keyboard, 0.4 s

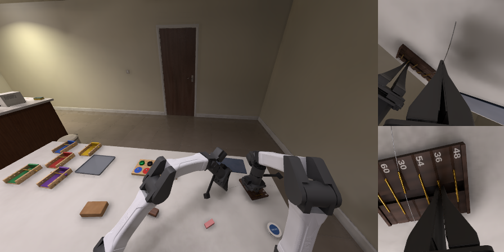R 378 651 441, -1 100 -3, 22 -3 -98, 3. L 201 633 434, 65 76 -1, -48 42 77, 0. Camera 672, 0 48 88, 100 0 0

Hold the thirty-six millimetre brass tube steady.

R> a32 r31 w4 i10 q2 j2 x1
